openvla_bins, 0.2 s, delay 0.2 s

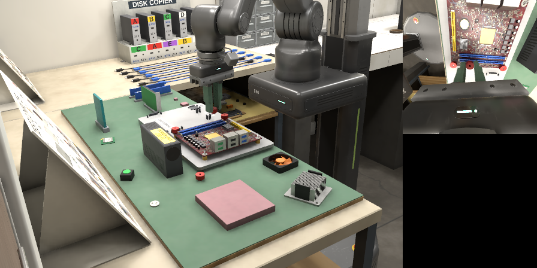R 32 -74 1107, 5 91 41, -78 30 -55, 19. Base. Camera 483, -6 -91 -41

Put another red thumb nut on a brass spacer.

154 135 107 126 91 112 0 128 128 128
